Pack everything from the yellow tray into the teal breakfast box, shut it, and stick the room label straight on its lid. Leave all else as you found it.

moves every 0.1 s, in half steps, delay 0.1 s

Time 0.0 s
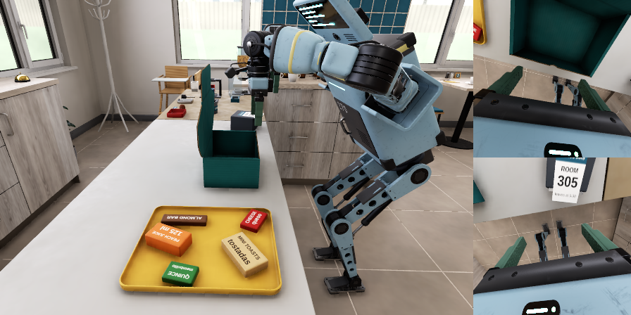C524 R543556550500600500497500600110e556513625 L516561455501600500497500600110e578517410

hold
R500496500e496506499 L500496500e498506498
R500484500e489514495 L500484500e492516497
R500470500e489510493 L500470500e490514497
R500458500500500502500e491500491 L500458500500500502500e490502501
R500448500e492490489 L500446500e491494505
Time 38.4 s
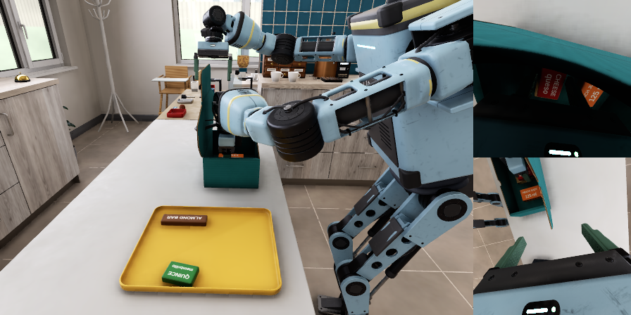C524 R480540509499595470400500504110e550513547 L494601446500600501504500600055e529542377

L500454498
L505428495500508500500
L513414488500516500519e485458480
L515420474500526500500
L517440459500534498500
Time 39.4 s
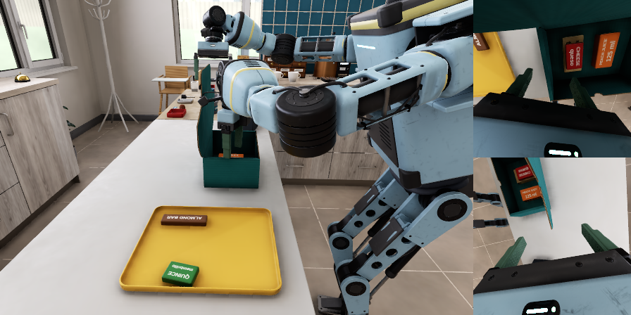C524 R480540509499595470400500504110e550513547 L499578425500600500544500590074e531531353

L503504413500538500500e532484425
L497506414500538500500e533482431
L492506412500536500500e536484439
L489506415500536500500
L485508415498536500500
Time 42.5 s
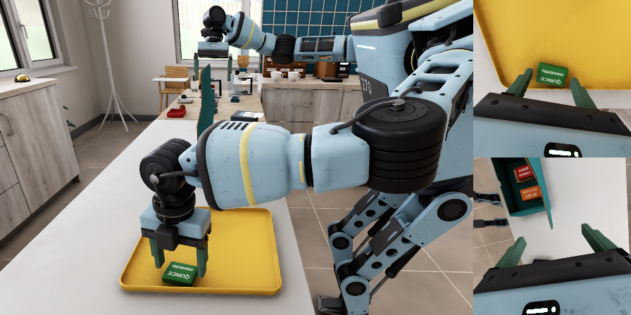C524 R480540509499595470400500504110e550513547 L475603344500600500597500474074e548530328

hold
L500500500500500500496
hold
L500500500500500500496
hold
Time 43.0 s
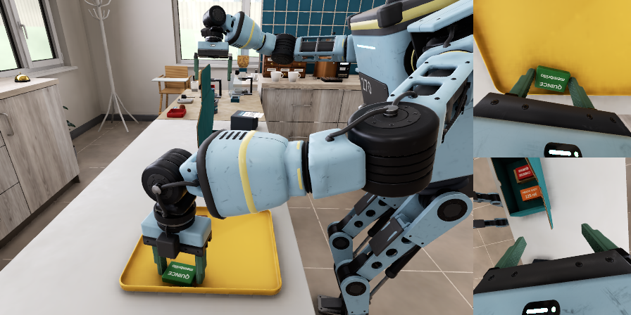C524 R480540509499595470400500504110e550513547 L475606344500600500597500474063e548531328

L500500500500500500496
hold
L500500500500500500496
hold
hold
L500500500500500500496
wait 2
L503478504
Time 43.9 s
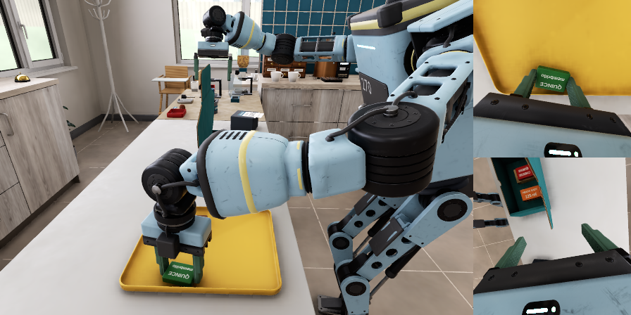C524 R480540509499595470400500504110e550513547 L475605344500600500597500474058e548531328

L506458513
L514450543500498500500e504476487
L526456573500496500500e503480490
L532460591500496500500e499488496
L535464596500496498500e496492503
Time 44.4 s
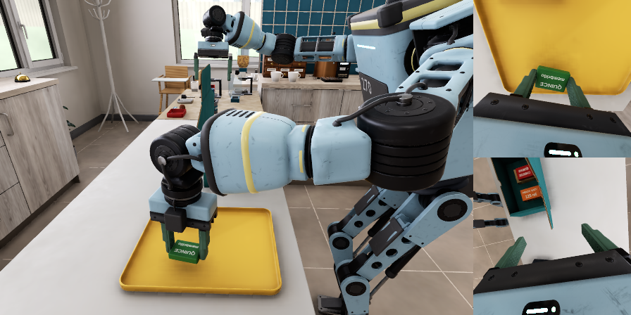C524 R480540509499595470400500504110e550513547 L479595355499600500597501476058e549526326

L533464596502496500500
L535468596502494498500
L535468598
L533466598500496500500
L533466596500494500500
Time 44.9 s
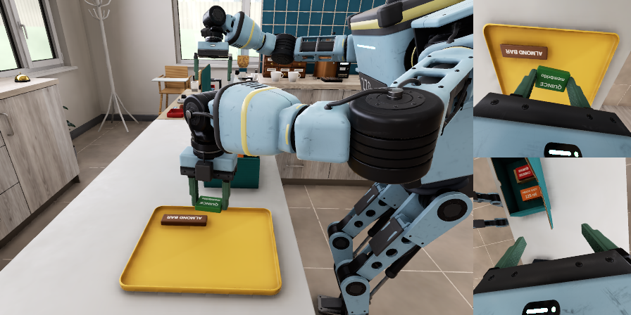C524 R480540509499595470400500504110e550513547 L488586381500600500598500480058e544526330

L533466596
L529472599500496498500e464498547
L525476600500494500500
L520482604500494500500
L514488605502496500500
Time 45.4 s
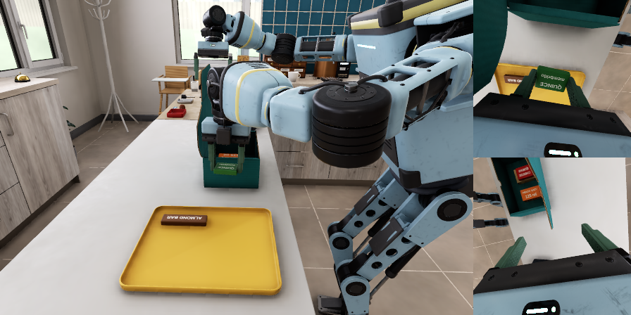C524 R480540509499595470400500504110e550513547 L496578408500600500599500486058e534527344

L506492606502496500500
L504496606502496500500
L504500608500494500500e468500593
L502500609500494500500
L502500607500496500500
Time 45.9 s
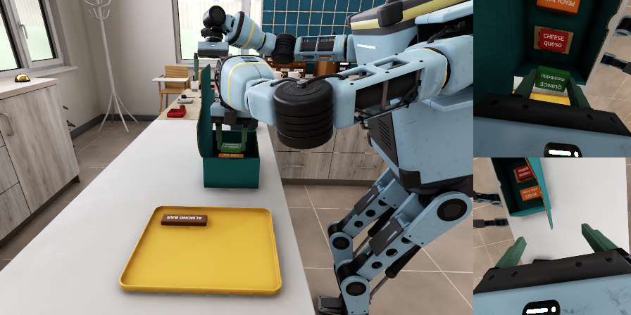C524 R480540509499595470400500504110e550513547 L498577437500600500600500490058e526528369

L502502607500496500500
L502510605500494502500
L503524598502494502500
L503556566502496500500
L500580532500496500500
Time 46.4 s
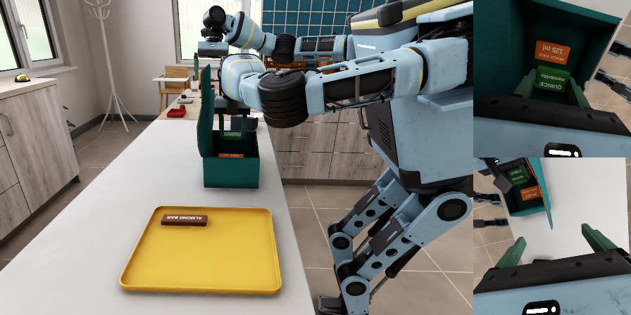C524 R480540510499595470400500504110e550513547 L498580465500600501600500495058e525531393

L499578510e510530515
L498556502
L500538498
L502528500
L500516500
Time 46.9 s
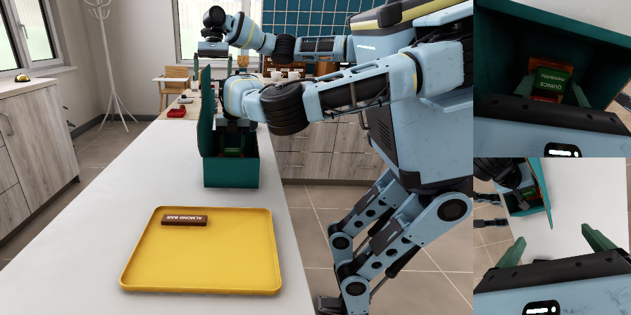C524 R480540509499595470400500504110e550513547 L499597467500600500600500496058e527537396

L500506500500500500511
L500500500
hold
hold
hold
hold
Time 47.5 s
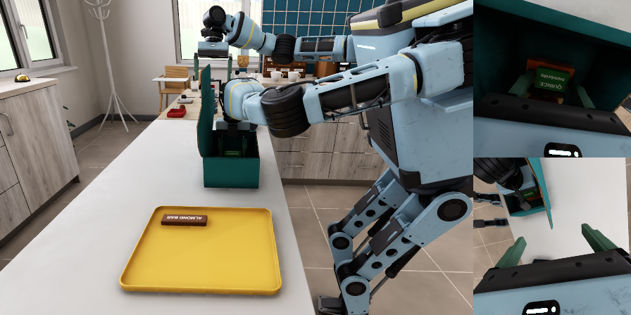C524 R480540509499595470400500504110e550513547 L499598467500600500600500496069e527537396

L500478500
L500454498500498500500
L499428492500488500500
L501416480500478500475
L501428462500470500500
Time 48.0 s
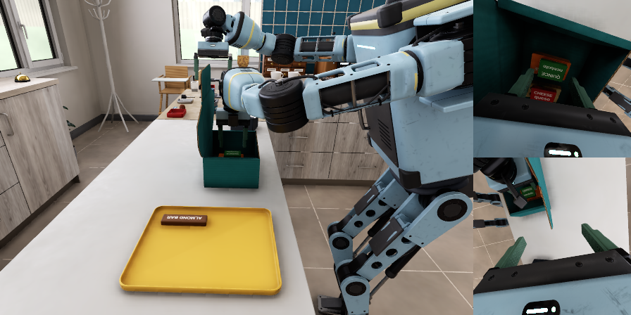C524 R480540509499595470400500504110e550513547 L498584465499600500600501505063e525532393

L505454443500464498500e492484441
L506480423500462498500
R500500500 L506494410500462500500
L508502406500462498500
L508502408500464498500
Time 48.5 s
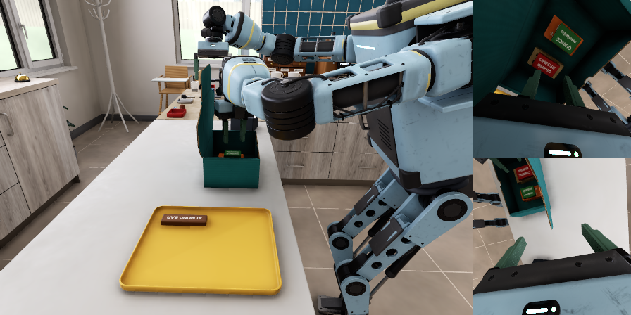C524 R480540509499595470400500504110e550513547 L500578445500600501592500539044e526532372

L508502408500464500500
L510504406500464500500
L508502406500464498500e531498417
L508502406500464498500e534492419
L502502409500464500500
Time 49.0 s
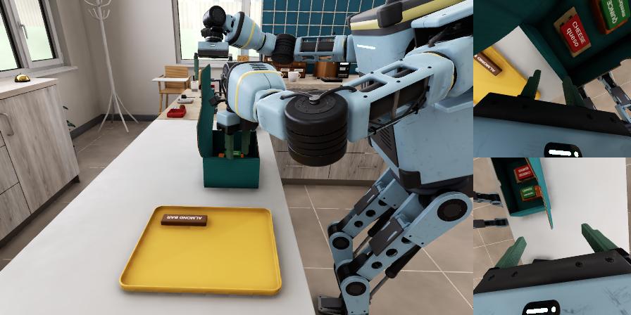C524 R480540509499595470400500504110e550513547 L502578419500600501574500568044e533532349

L498508407500462498500
L488506411500462498500
L480506412500462500500
L471510417500464500500
L460512427500464500500
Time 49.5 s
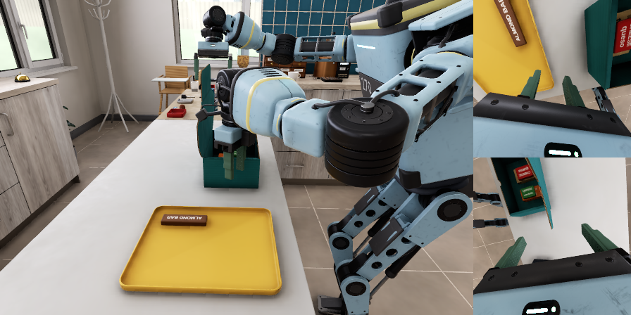C524 R480540509499595470400500504110e550513547 L498580395500600501545499589044e544531333

L448516442500464500500
L435516454500464500500
L423518470500464500500
L419518483498464500500e469500538
L434516489498472500500
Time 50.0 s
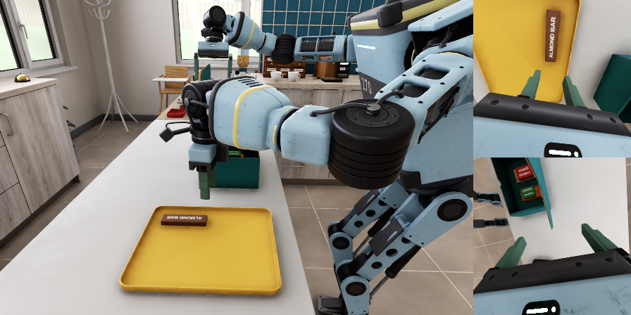C524 R480540509499595470400500504110e550513547 L480585384500600501513499599044e541531336

L455512492500482500500
L477506497500492502500
hold
hold
L500500502500500500500
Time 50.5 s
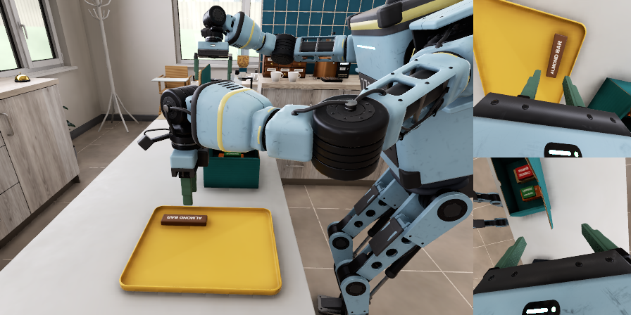C524 R480540509499595470400500504110e550513547 L474587383500600501504500600044e538532340

L500500500
hold
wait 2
L494512503
L488528504
L483548506
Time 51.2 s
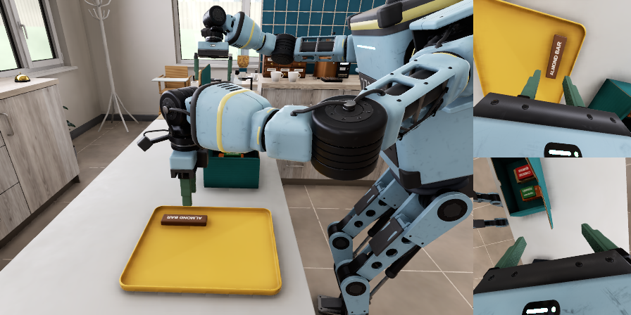C524 R480540509499595470400500504110e550513547 L473589383500600501504499600044e538533341

L478558505
L482556504
L488548504500498500496
L496540503
L498530500500500500496
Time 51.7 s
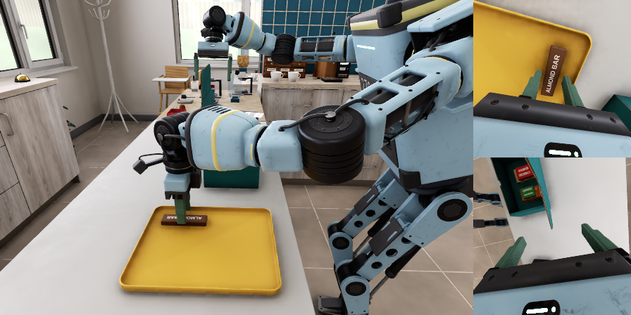C524 R480540509499595470400500504110e550513547 L469603385500600501503499600040e536538348

L500516498500500500496
hold
L500500500
L500500500500500502496
hold
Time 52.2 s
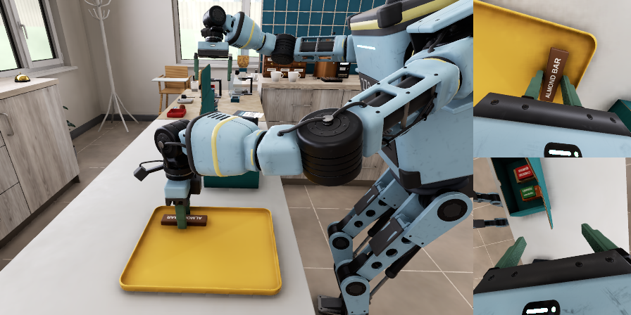C524 R480540509499595470400500504110e550513547 L469605384500600501503499600032e536539348

L500500500500500500496
hold
L500500500500500500496
hold
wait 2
L506478501
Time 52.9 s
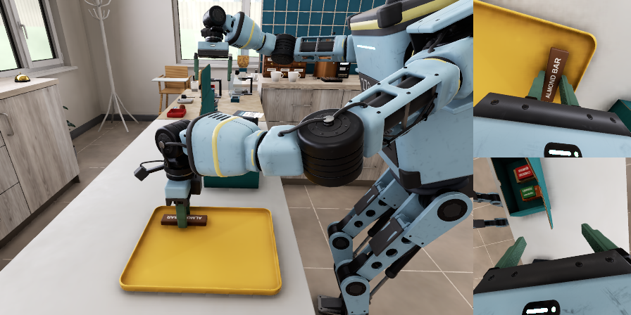C524 R480540509499595470400500504110e550513547 L469605384500600501503499600029e537539348

L516454502
L543440504e516474455
L575440506
L592440510
L595444518
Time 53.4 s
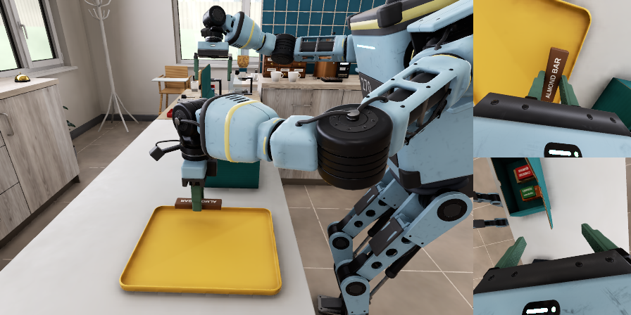C524 R480540509499595470400500504110e550513547 L483591386499600501503499600029e542534336

L588448539
L575452561
L554460586
L536470600e459504556
L519478610e449506575
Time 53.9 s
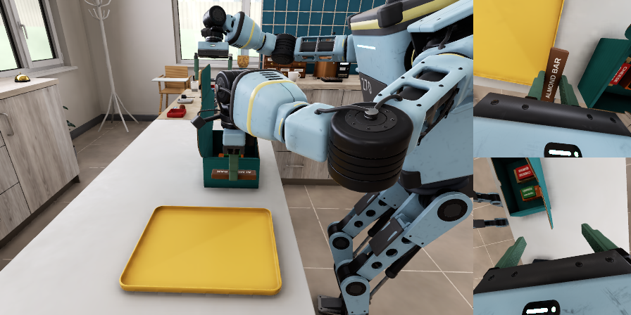C524 R480540509499595470400500504110e550513547 L501579404500600501503499600029e540533338

L505486610e449506586
L493494612
L485496611
L482502609
L482512605500500500500
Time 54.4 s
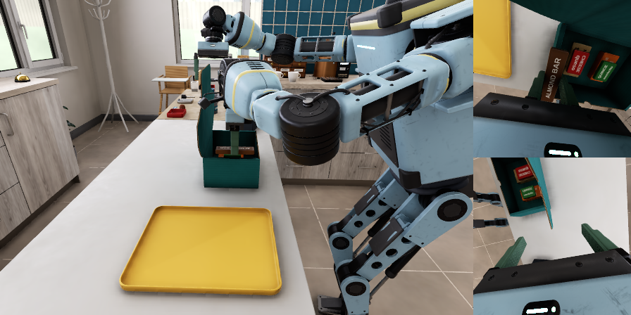C524 R480540509499595470400500504110e550513547 L499577434500600501503499600029e529535364

L484546579
L486576548
L492580519
L497560504
L500544498e506512499
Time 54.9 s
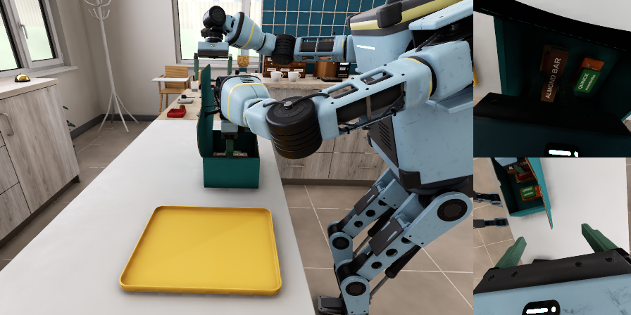C524 R480540509499595470400500504110e550513547 L496593446500600500503500600029e529541376

L500532500
L500516498
L500506498500500500511
hold
hold
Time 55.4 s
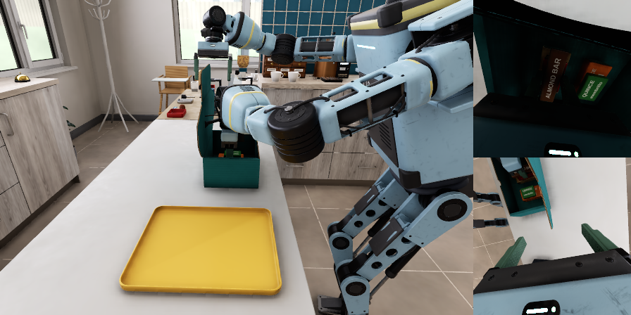C524 R480540509499595470400500504110e550513547 L496597446500600501503499600040e529542376

hold
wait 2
R500504502492498501460 L502480500500502500500
R501510504486498500460 L502456498500504500500
R501518508478500499460 L505438493500514500500
R501522510472500500460 L511428489500528500490
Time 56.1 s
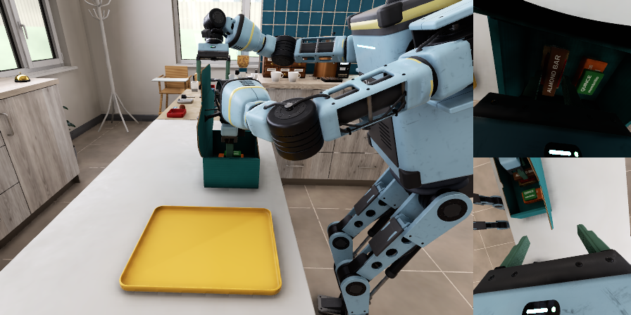C524 R480542510499592460400500503080e552516549 L497589445500600501508499600040e528539375

R502526512468500500460 L512430480502534502500
R502524512466500503464 L511436474502536502500
R501524510466498503500 L509444464502536502500
R501520510470498502500 L506448457500536502500
R501516508476498499500 L505454449500536502500e504468451
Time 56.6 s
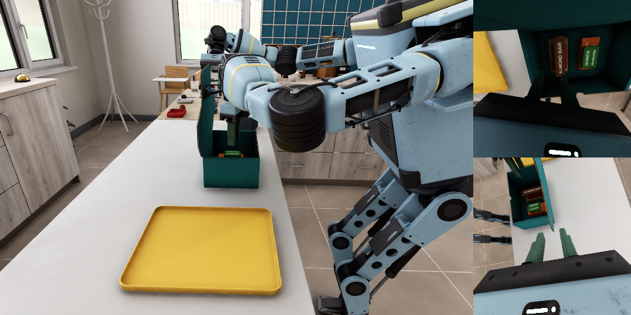C524 R480549513499576435400500502030e556526553 L499572437498600502541499591030e527532365

R501510506484500500500 L505454447502536502500
R500506502492500501500 L505454447502536500500
L503454447500538500500e510462450
L503454447500538502500e511452448
L503454447500536502500e515460450
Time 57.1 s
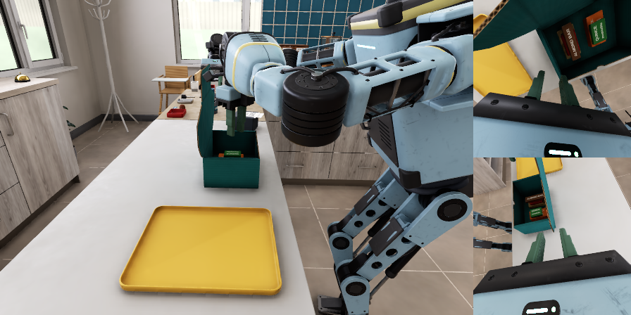C524 R480550514499570429400500502030e557528553 L500559423498600505570498572030e530522351

L505454447500536502500e518472455
L503454449502536502500e519476459
L498458454502536500500
L487464461500536502500
L471472476500536502500
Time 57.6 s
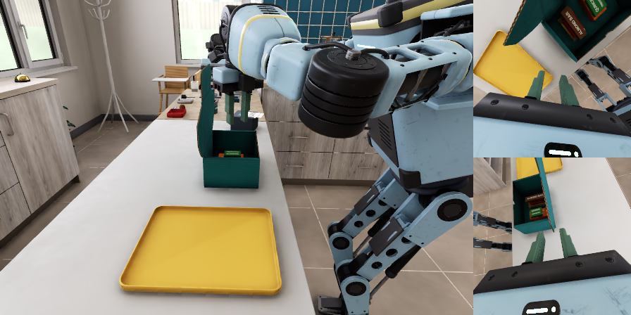C524 R480550514499570429400500502030e557528553 L500548410498600507590499544030e534515340

L458480489500536502500
L444486503500536502500
L435492513502536502500
L433494515502536502500
L435496513501534504500
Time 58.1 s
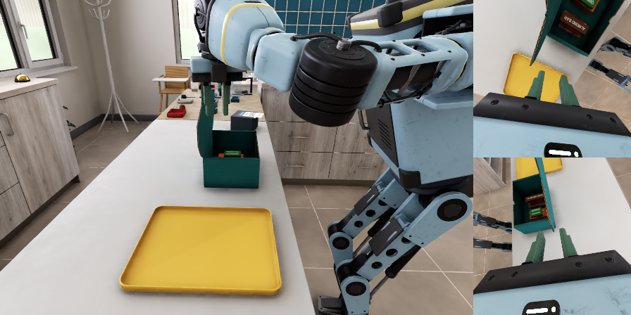C524 R480550514499570429400500502030e557528553 L485544410500600509599499512030e530513348

L449496509501528504500
L465498507500520502500
L482498504
L494500503
hold
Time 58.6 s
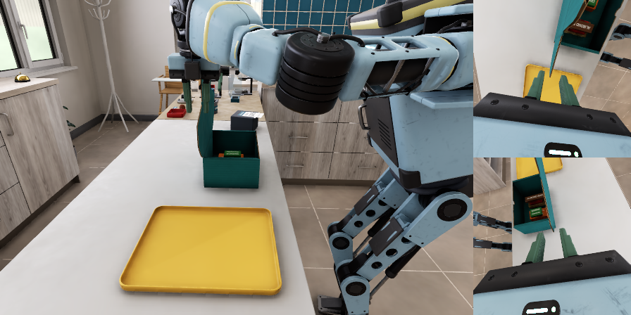C524 R480550514499570429400500502030e556528553 L477544412500600509600500497030e527512354

hold
hold
R500514486 L499516506
R500528472500500498500 L499534510
R499538462 L499548510500502498500
R499538460500502500500 L499550508e502516500
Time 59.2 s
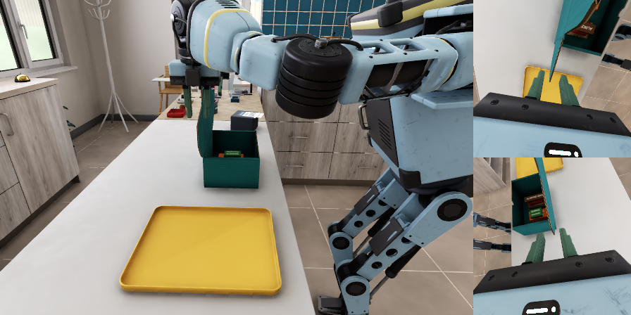C524 R480555509499570429400501502030e556531552 L477550414501600509600500496030e527515354

R499536464 L499546506
R500530472 L501536504
R500516484 L500520502
L500508502
hold
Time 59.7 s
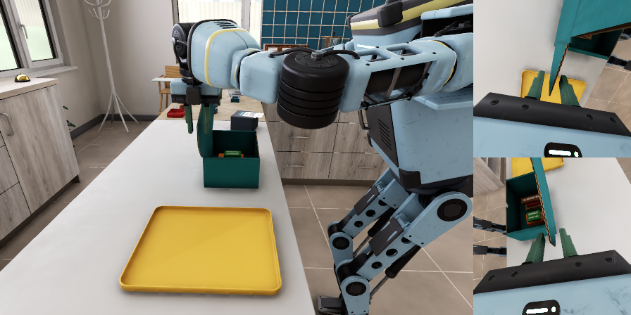C524 R480561502499570429400501502030e557535550 L476558415501600509600500496030e528517354

R500500500500500500470 L500500500500500500470
hold
hold
hold
hold
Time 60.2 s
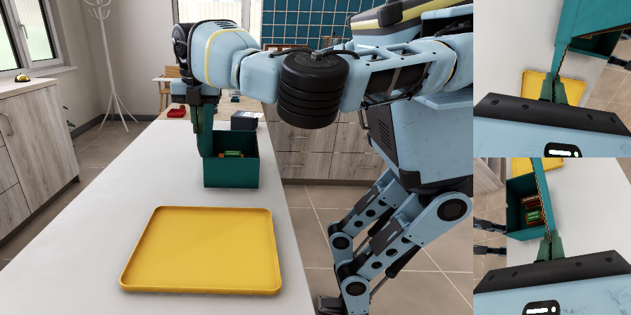C524 R480561502499570429400501502002e557535550 L476558415501600509600500496002e528518354

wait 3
R506500501500510500500 L506500499500490500500
R512500500500520500500 L512500500500478500500
R518500500500528500500 L516500502500470500500
R522500497500534500500e547524546 L518500502500466500500
R522500495500536500500 L521500503500464500500
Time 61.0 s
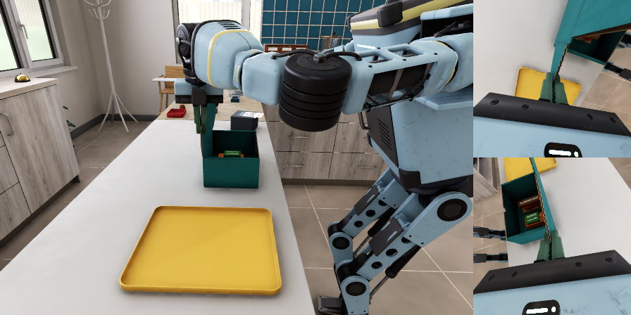C524 R483561502487571430402500519002e565541558 L479558415499600509599500513002e529519352

R523500493500536500500 L521500505500462500500
R521498491500536498500 L519500506502462498500
R521498491500536498500 L519500508502462498500
R521500489500536500500 L519500510500462500500
R520500487500536500500 L519500510500462500500
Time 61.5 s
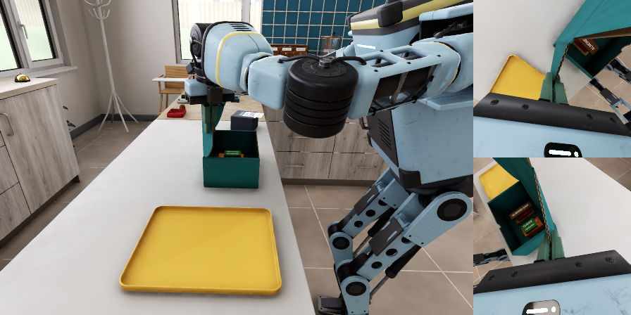C524 R489561500464571439414500551002e576545566 L484558417496600508589500546002e530520350

R518500485500536498500 L518500512500462498500
R516500484498536498500 L516500512500464498500
R516500484498536500500 L514500514500464498500e497498504
R516500482500534500500 L514500516500462500500
R513500480500534498500 L514500516500462500500
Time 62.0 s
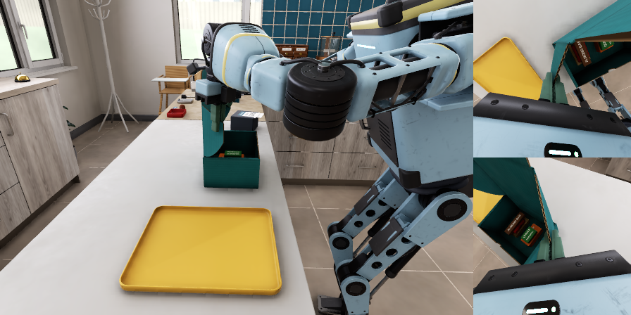C524 R493561497445571456437500578002e580548567 L489558420493600506568500574002e529521351

R513500478498536498500 L512500517502464500500
R511502478498536500500 L511500519502464500500
R511502476498534502500 L511502519500464502500
R511502476498534502500e481518466 L513502520502464502500
R511504476499534504500 L513502520503464504500
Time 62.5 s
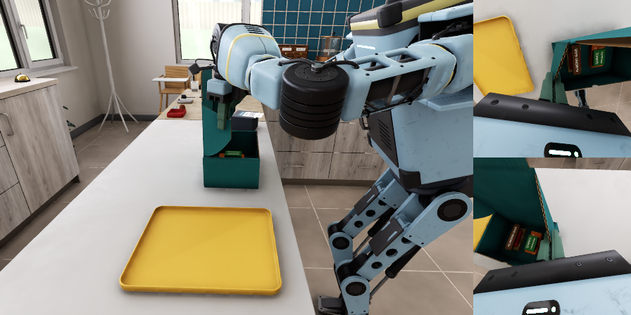C524 R496561491432570477468499595002e576554559 L492558424490599503538501592002e528522355

R509506477497534506500 L511504521503464506500
R509508477497532508500 L513506519503466508500
R511510476497530510500 L513508519503468510500
R511514478496528515500 L515510518504470514500
R514518482494524519500 L516514516505476520500
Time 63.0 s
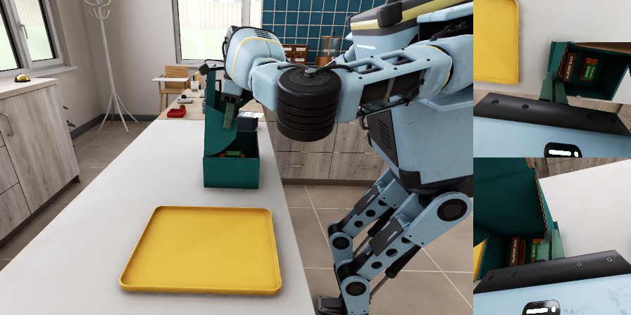C524 R499563486423563500500499600002e574562547 L495559429481598501506500600002e528525358

R516520484495518523500 L520518513505480524500e505512493
R517526488497510527500e532528498 L521522507504488528500
R519528493498504531500e542524515 L523526503502496530500
R520532497500496532500 L522530499500502532500
R518534500502492532500 L522532497500506532500
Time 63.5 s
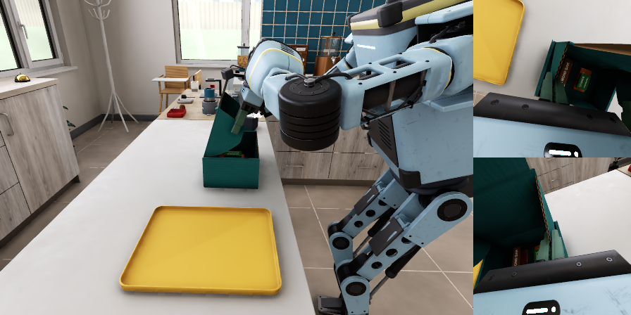C524 R503568484409540510513504599002e583569547 L501565431456590501494496600002e530529355

R516534502504490530500 L520532495498508531500
R514532502503490526500 L516530496496508527500
R510530503503492522500 L512528496495508523500
R508526501502492518500e524502515 L510524497496506519500
R506520499502494512500e513500510 L506518497498504512500
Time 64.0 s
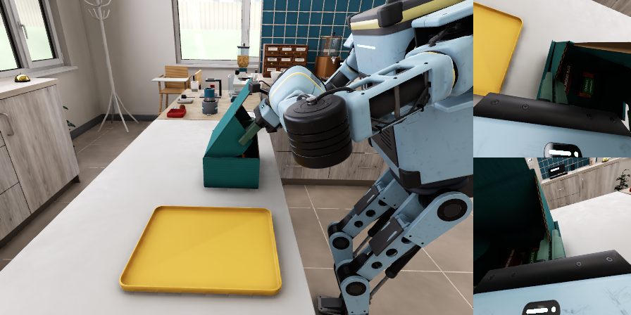C524 R507575485401513505506502600003e594572552 L505572430433574502501497600002e533535352

R504516497501496506500 L504512499499502506516
L502508500498502502500
R502508498
hold
R502508500500498498500 L500500500500500498500
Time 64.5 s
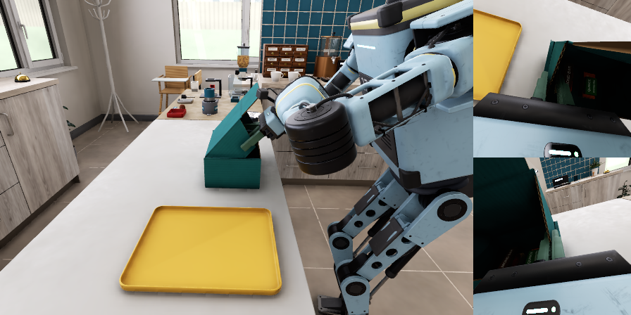C524 R507576484400508504504502600002e595572553 L506574430429570503502498600018e533537352

L508498499499500492500
L520494499500500484500
R500506500 L536490499501500474500e494486501
L548490500499500466500
L552490499499500462500
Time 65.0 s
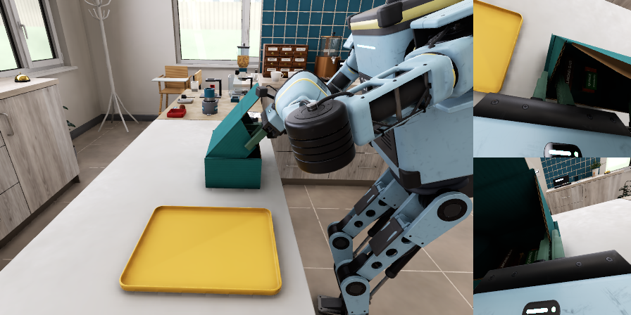C524 R507577484400507503504502600002e595572553 L511572430440580503502498600018e532534353

L548490496497504464500
L530492484494512473500
L510496470491520481500
L493500461488528487500
L480500454485534494500
